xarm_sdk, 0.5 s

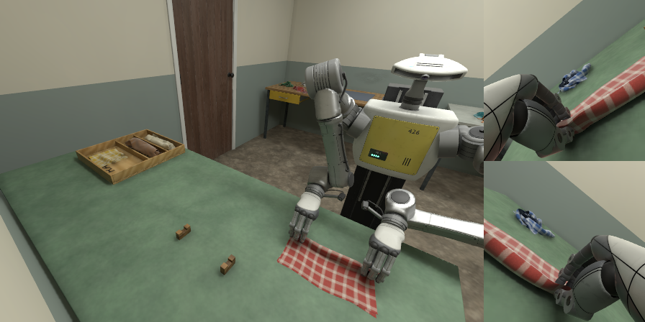R 627 -179 845, 47 -1 -88, 88 1 47, 0, tips 18 47 131, 24 62 134, 7 64 134, -11 64 131. L 633 22 845, 47 -3 -88, -88 6 -47, 0, tips 18 -48 131, 25 -63 135, 6 -62 134, -12 -63 131. Base. Camera 1156 -73 1410, -73 -48 -50, -56 82 3
right.set_servo_cartesian([626.9, -178.9, 844.7, 151.9, 0.5, 90.1])
right.set_gripper_position(4)
right.move_thumb(18.2, 46.6, 131.0)
right.move_index(24.5, 62.0, 134.0)
right.move_middle(6.6, 64.5, 134.1)
right.move_ring(-11.1, 63.5, 131.3)
left.set_servo_cartesian([633.0, 21.9, 845.0, -152.0, 0.1, -93.7])
left.set_gripper_position(0)
left.move_thumb(18.4, -48.3, 131.2)
left.move_index(24.6, -63.2, 135.1)
left.move_middle(6.4, -62.3, 134.1)
left.move_ring(-11.5, -62.9, 131.2)
base.move(0.0, 0.0, 0.0)

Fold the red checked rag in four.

right.set_servo_cartesian([626.7, -179.4, 845.0, 151.9, 0.6, 90.1])
right.set_gripper_position(199)
right.move_thumb(15.5, 30.6, 133.8)
right.move_index(24.8, 70.4, 135.3)
right.move_middle(6.6, 70.4, 135.0)
right.move_ring(-11.1, 70.6, 131.3)
left.set_servo_cartesian([632.9, 21.6, 845.0, -152.0, 0.0, -93.7])
left.set_gripper_position(196)
left.move_thumb(15.4, -30.6, 134.4)
left.move_index(24.5, -70.2, 135.3)
left.move_middle(6.5, -70.4, 135.3)
left.move_ring(-11.5, -71.4, 130.9)
base.move(0.0, 0.1, 0.0)
